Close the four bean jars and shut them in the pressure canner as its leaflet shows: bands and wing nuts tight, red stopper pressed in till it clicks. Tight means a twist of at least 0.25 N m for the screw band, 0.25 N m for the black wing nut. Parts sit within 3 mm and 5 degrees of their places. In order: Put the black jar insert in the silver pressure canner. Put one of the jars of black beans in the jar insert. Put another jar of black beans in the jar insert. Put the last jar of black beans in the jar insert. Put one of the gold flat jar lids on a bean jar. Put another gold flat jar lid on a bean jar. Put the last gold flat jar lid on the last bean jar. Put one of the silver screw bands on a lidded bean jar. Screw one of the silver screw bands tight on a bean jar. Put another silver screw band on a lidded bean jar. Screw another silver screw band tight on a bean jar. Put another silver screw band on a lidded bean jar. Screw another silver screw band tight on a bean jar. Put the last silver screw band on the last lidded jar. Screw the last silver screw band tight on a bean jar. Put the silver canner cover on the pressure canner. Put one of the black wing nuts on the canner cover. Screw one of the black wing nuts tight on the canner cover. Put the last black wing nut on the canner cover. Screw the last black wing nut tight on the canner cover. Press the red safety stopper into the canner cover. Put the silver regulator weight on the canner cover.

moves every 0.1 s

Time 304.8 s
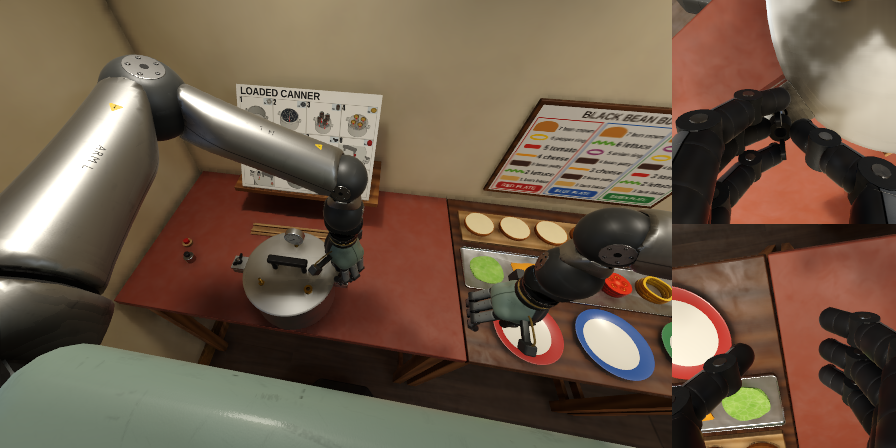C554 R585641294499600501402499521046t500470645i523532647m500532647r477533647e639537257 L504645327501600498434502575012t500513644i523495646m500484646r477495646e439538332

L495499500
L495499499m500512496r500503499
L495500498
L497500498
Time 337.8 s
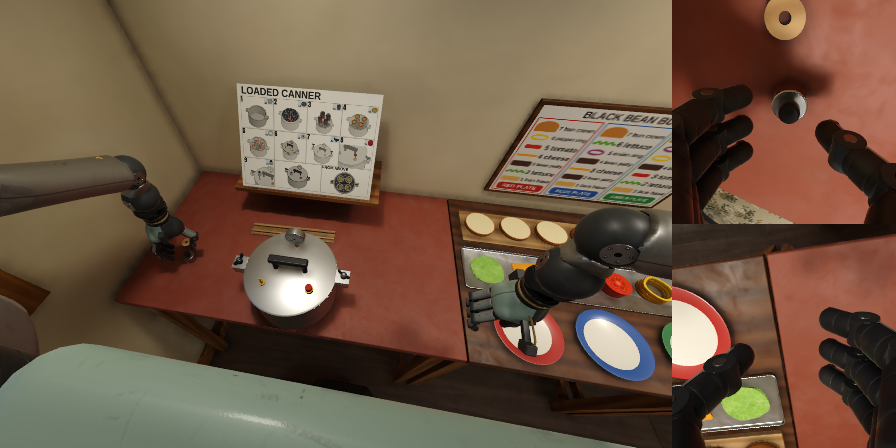C554 R585641294500600501402500521046t500470645i523532647m500532647r477533647e640536257 L378670358495600498593505535044t500532645i523470647m500470647r477470647e376552300

hold
hold
hold
L501511499
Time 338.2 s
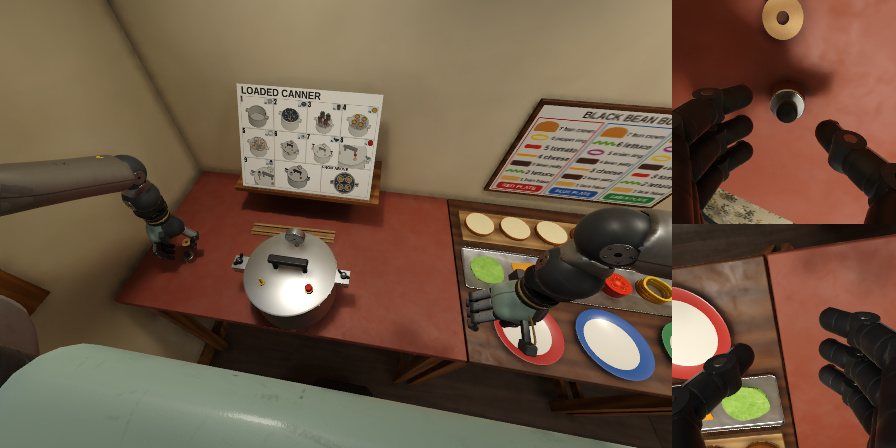C554 R585641294500600501402500521046t500470645i523532647m500532647r477533647e640536257 L378670359495600498593505535044t500532645i523470647m500470647r477470647e376552301

L501523499
L501527498
L501523499
L501513499
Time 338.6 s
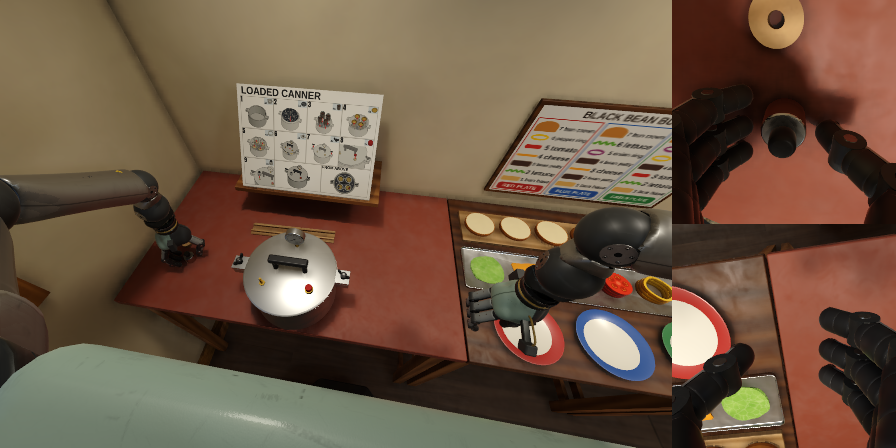C554 R585641294500600501402500521046t500470645i523532647m500532647r477533647e640536257 L379681358495600497593505535044t500532645i523470647m500470647r477470647e379558303

hold
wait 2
L500499499
hold
hold
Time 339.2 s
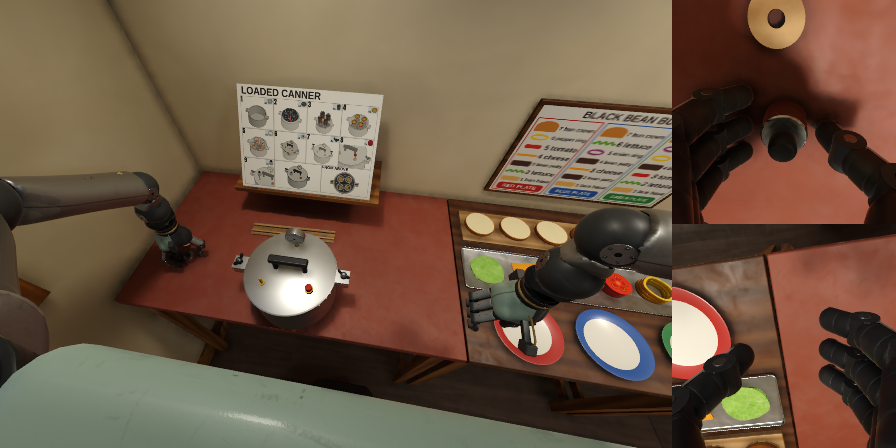C554 R585641294500600501402500521046t500470645i523532647m500532647r477533647e640536257 L379681358495600498593505535044t500532645i523470647m500470647r477470647e380558304

hold
L500499498t500497500i500504500m500503500r500504500
L499500499t500493500i500507500m500507500r500507500
Lt500490500i500510500m500510500r500510500
Lt500490500i500505500m500505500r500505500
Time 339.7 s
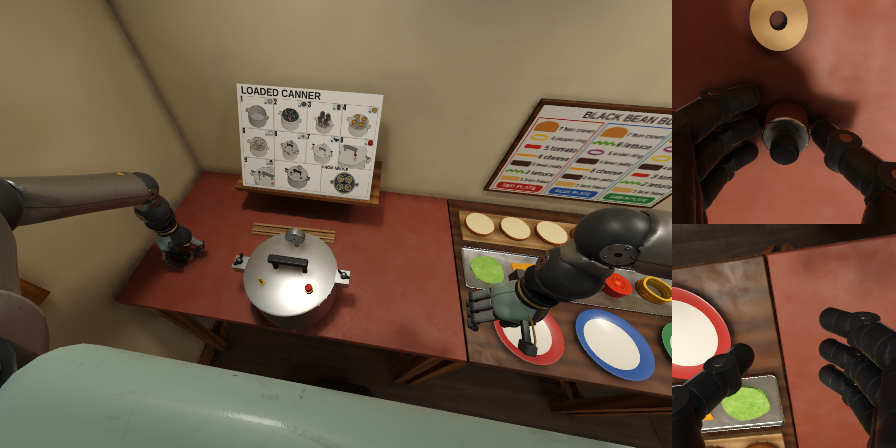C554 R585641294500600501402500521046t500470645i523532647m500532647r477533647e640536257 L378681358495600498593505535034t500527645i523476647m500476647r477476647e380559304

Lt500495500i500505500m500505500r500505500
Lt500499500i500501500m500501500r500501500
Lt500498498i500502499m500503499r500502499
Lt500494498i500503499m500505499r500503499
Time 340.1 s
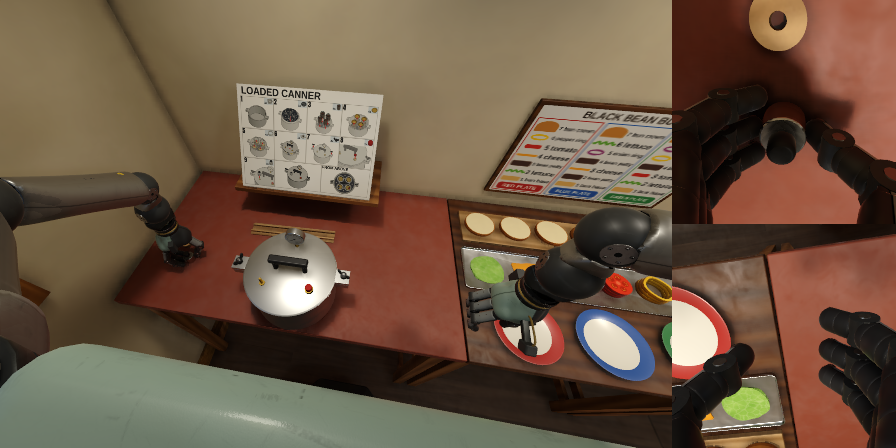C554 R585641294500600501402500521046t500470645i523532647m500532647r477533647e640536257 L378681358495600498593505535028t500523645i523480646m500478647r477480646e380559304

Lt500493498
Lt500492498i500503499m500506498r500503499
L501496498i500503499m500507498r500503499
L502481498500499500500
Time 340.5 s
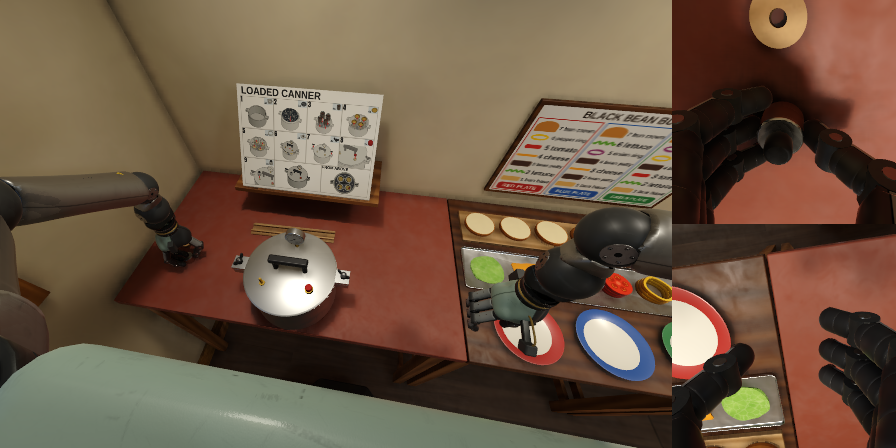C554 R585641294500600501402500521046t500470645i523532647m500532647r477533647e640536257 L378680358495600498593505535026t500521644i523483645m500477647r477483645e380558304

L505463497501497500500i500502500m500508498r500502500
L513450493500493500500m500509498
L522447488500488500500
L533451484500482500500
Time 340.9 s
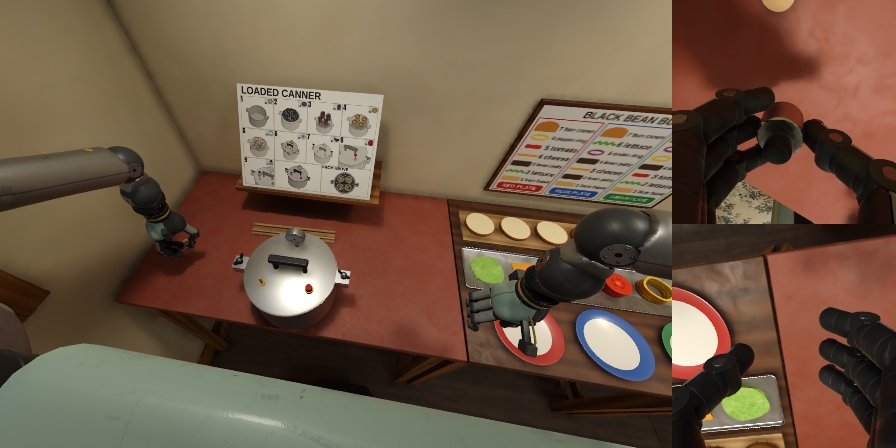C554 R585641294500600501402500521046t500470645i523532647m500532647r477533647e640536257 L386660355495600498587505548026t500521644i523485645m500477647r477485645e372549296

L541460479499478500500e493485492
L548468477499474500500
L550475476499472500500
L552478474499472500500
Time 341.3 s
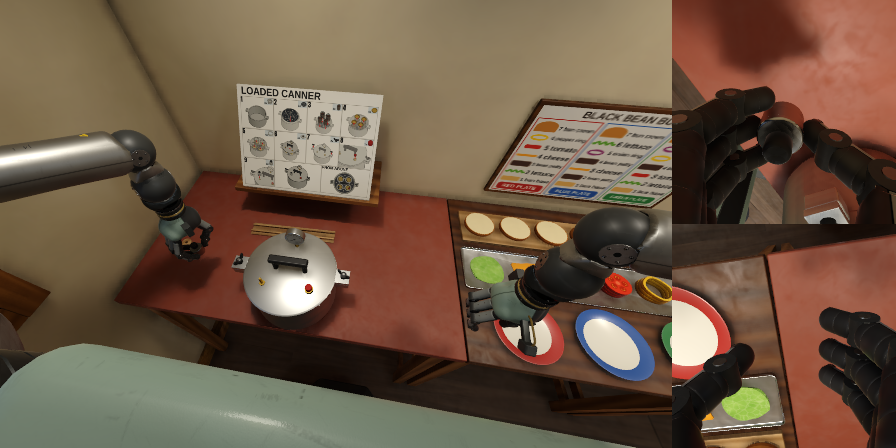C554 R585641294500600501402500521046t500470645i523532647m500532647r477533647e640536257 L406647345497600497562505578026t500521644i523485645m500477647r477485645e370545293

L552479474499472500500
L553479474500471500500
L554479474500471500500e514487518
L553479473499471500500e517479522
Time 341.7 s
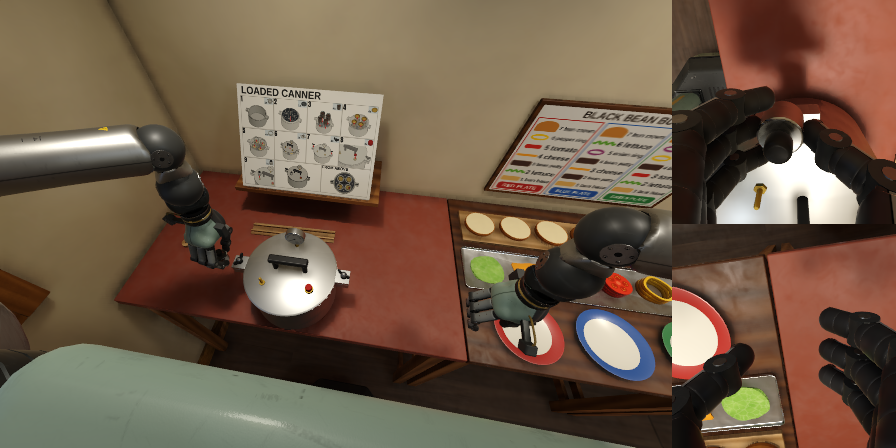C554 R585641294500600501402500521046t500470645i523532647m500532647r477533647e640536257 L426639335498600496529505596026t500521644i523485645m500477647r477485645e373542298

L553479474499470500500e523479525
L552481474499471499500e526480525
L550485474499472499500e528480525
L538497480500478500500e526490523
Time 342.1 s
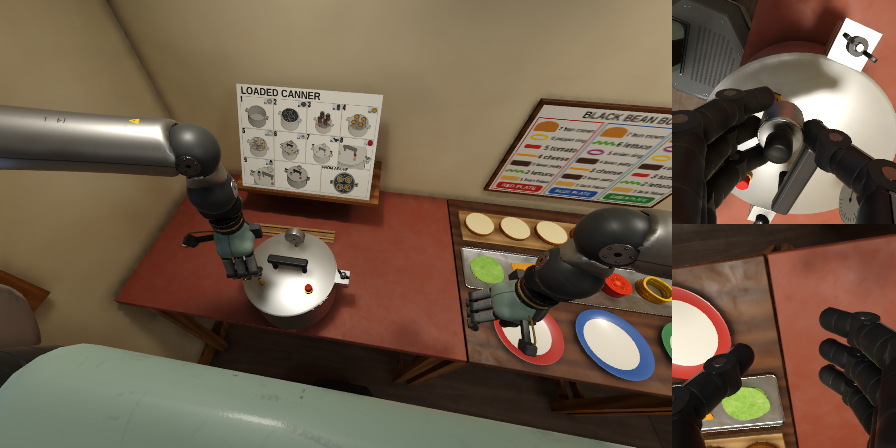C554 R585641294500600501402500521046t500470645i523532647m500532647r477533647e640536257 L451631323501600495482505598026t500521644i523485645m500478647r477485645e383533308

L526508486500485500500i500501500m500510497r500501500e520501518
L513508493499492499500
L503503497
hold
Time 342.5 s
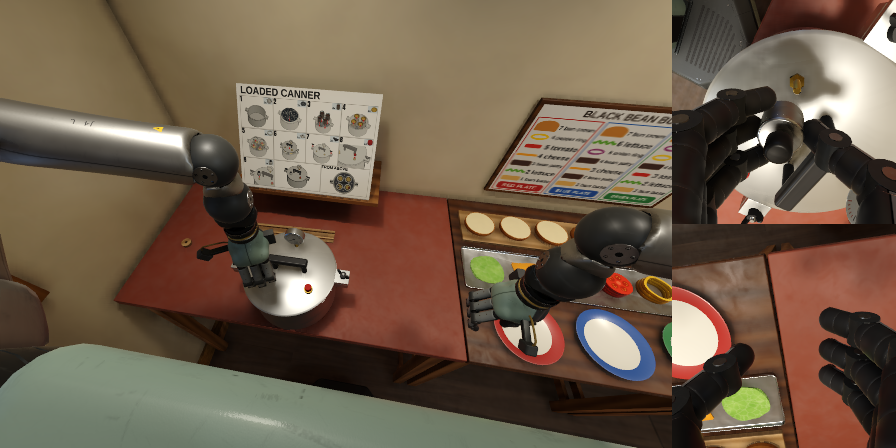C554 R585641294500600501402499521046t500470645i523532647m500532647r477533647e640536257 L456634321501600495472506596025t500521644i523486645m500478647r477486645e389533313

hold
hold
hold
L494503501
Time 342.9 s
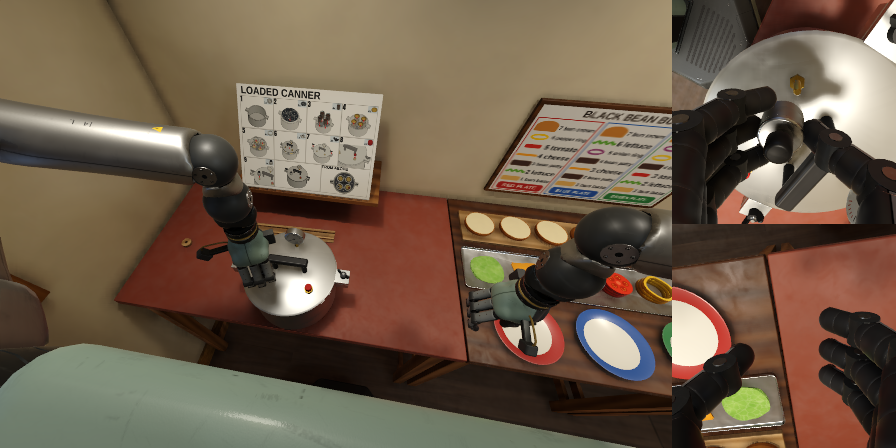C554 R585641294500600501402499521046t500470645i523532647m500532647r477533647e640536257 L456634321502600495472506596025t500521644i523486645m500478647r477486645e389533313

L489507503
L489510502
L493510501
L497506500
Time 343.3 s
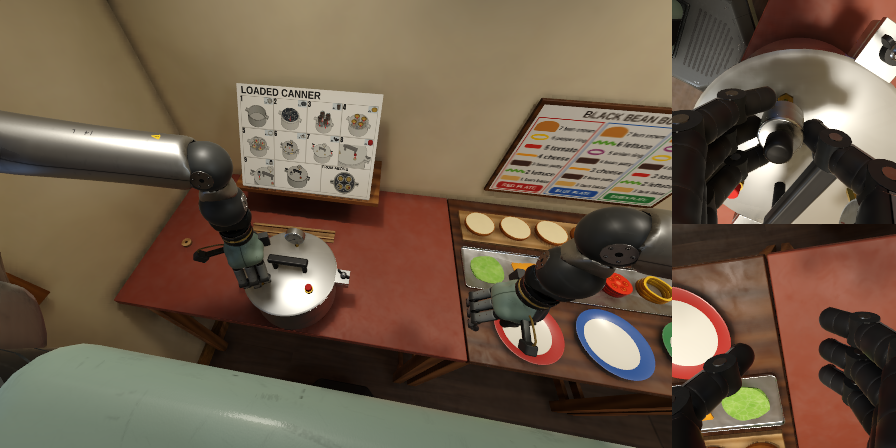C554 R585640294500600501402500521046t500470645i523532647m500532647r477533647e640536257 L452638322501600494472506596025t500521644i523486645m500478647r477486645e386536311

hold
hold
L500499498t500495499
L500501498
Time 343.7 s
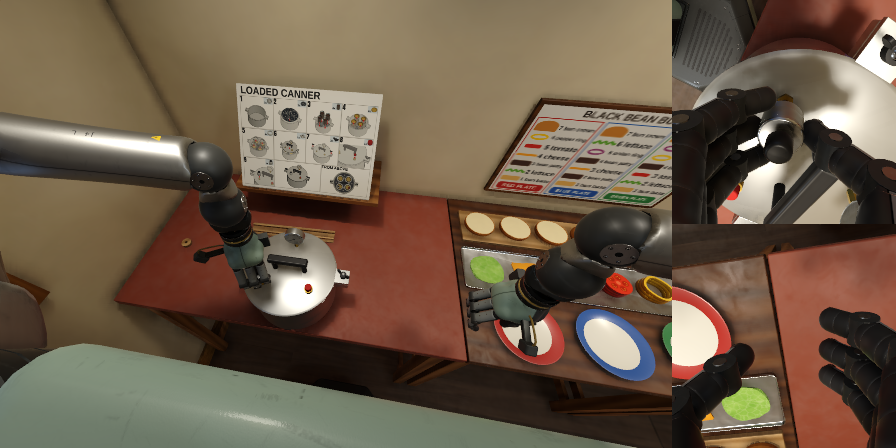C554 R585641294500600501402499521046t500470645i523532647m500532647r477533647e640536257 L452639322501600495472506596026t500521644i523486645m500478647r477486645e386536311

L500504499
L500505499m500510497
L500505499
L500504499t500495499
